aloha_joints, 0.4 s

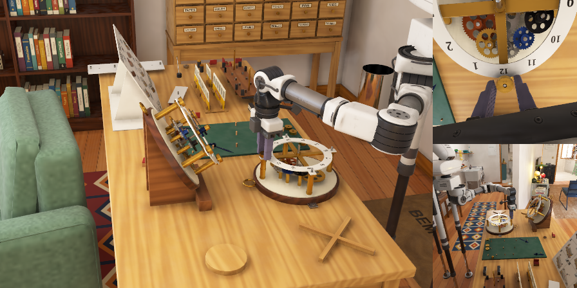R joints -60 93 84 117 85 94 109, 674 12 109, 0 1 -100, -24 97 1, 31. Torso joints 604. Base. Camera 1021 1296 848, -14 -87 -48, -99 15 2
[-1.047, 1.622, 1.474, 2.038, 1.482, 1.639, 1.905, 0.28, 0.604, 0.000, 0.000, 0.000]

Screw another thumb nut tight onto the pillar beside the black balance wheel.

[-1.044, 1.637, 1.453, 2.038, 1.460, 1.652, 1.905, 0.32, 0.604, 0.000, 0.000, 0.000]
